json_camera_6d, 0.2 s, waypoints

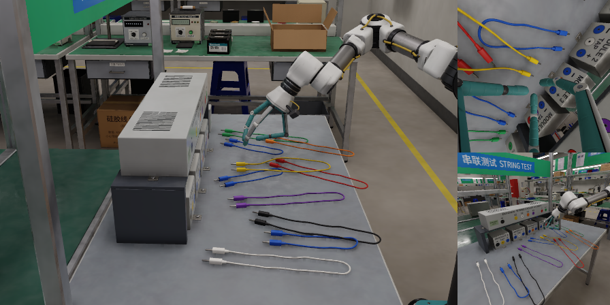R 62 -33 1579, -57 76 32, -82 -52 -24, 25, tips 0 -16 168, 17 10 200, -17 10 200. Base. Camera 1460, 0 -92 -40
{"arm": {"position": [0.062, -0.033, 1.579], "rotation": [0.022, 0.399, -0.917, -0.820, -0.517, -0.245], "gripper": 0.025, "thumb": [0.000, -0.016, 0.168], "index": [0.017, 0.010, 0.200], "middle": [-0.017, 0.010, 0.200]}, "base": [0.000, 0.000, 0.000]}

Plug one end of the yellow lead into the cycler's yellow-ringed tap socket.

{"arm": {"position": [0.048, 0.013, 1.603], "rotation": [0.008, 0.398, -0.917, -0.819, -0.523, -0.234], "gripper": 0.025, "thumb": [0.000, -0.016, 0.168], "index": [0.017, 0.010, 0.199], "middle": [-0.017, 0.010, 0.199]}, "base": [0.000, 0.000, 0.000]}
